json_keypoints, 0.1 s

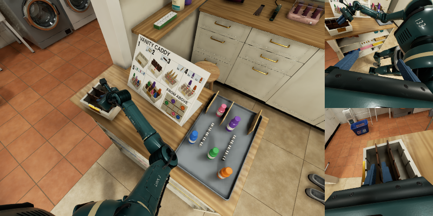R 614 -82 916, 49 66 -57, 80 -60 0, 17. L 241 258 1183, 0 -81 -59, -99 -9 13, 110. Base. Camera 118 -336 1542, 53 -7 -84, -15 -99 -1
{"right": {"points": [555.1, -160.6, 985.3, 598.9, -70.6, 916.5, 628.8, -93.1, 916.3]}, "left": {"points": [240.8, 355.2, 1253.9, 176.6, 252.1, 1191.6, 304.9, 264.3, 1174.8]}, "base": [0.0, 0.0, 0.000]}

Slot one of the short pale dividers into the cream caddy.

{"right": {"points": [550.6, -167.0, 1022.5, 595.9, -77.8, 953.7, 625.4, -100.7, 953.5]}, "left": {"points": [240.7, 355.3, 1254.0, 176.5, 252.2, 1191.7, 304.8, 264.4, 1174.9]}, "base": [-0.1, -0.2, 0.000]}
